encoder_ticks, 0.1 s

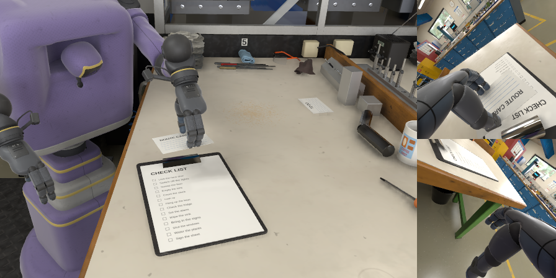R joints 59 68 -70 132 -146 71 -111, 454 -275 846, -1 0 -100, 100 0 -1, 83, tips 17 -11 104, 26 92 107, 7 92 107. L joints 71 -4 -35 67 22 -84 16, 668 11 958, 1 0 -100, -93 36 -1, 54, tips 16 -6 106, 26 -76 107, 7 -76 107. Torso joints 281. Camera 1205 -492 1361, -59 64 -49, 72 69 1
2718,2824,1256,3552,391,2858,783,83,17,-11,104,26,92,107,7,92,107,2858,2000,1652,2808,2301,1089,2227,54,16,-6,106,26,-76,107,7,-76,107,281

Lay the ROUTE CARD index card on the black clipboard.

2714,2833,1278,3576,390,2870,786,83,17,-11,104,26,92,107,7,92,107,2859,2002,1659,2847,2291,1062,2232,39,17,-13,106,26,-71,107,7,-75,107,256
